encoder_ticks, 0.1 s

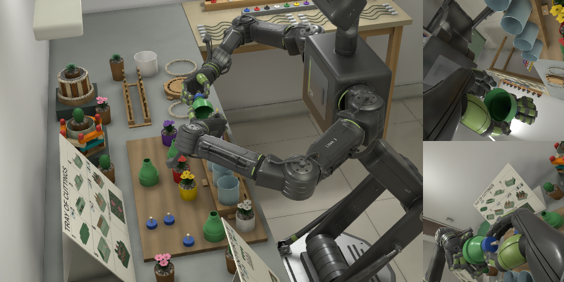R joints 69 61 -71 126 -130 17 -48, 461 -43 309, 0 100 -1, 98 0 -22, 23, tips 13 27 124, 24 64 125, 6 66 125, -10 43 56, -22 42 50. L joints 85 40 -76 79 153 -87 159, 464 53 302, 0 -100 3, 79 2 61, 71, tips 15 -5 124, 24 -91 126, 6 -90 125, -10 -40 66, -22 -39 59. Torso joints 385. Base. Camera 707 1524 1301, -14 -80 -59, -98 20 -4
2838,2740,1242,3478,571,2240,1505,23,13,27,124,24,64,125,6,66,125,-10,43,56,-22,42,50,3013,2508,1188,2946,3786,1057,3862,71,15,-5,124,24,-91,126,6,-90,125,-10,-40,66,-22,-39,59,385,0,0,2048

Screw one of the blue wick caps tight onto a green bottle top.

2838,2740,1242,3479,570,2240,1505,8,15,50,117,22,53,121,5,55,121,-10,43,56,-21,41,51,3013,2496,1188,2947,3782,1069,3867,63,15,-10,124,24,-87,126,6,-85,125,-10,-40,66,-21,-39,59,385,0,0,2048
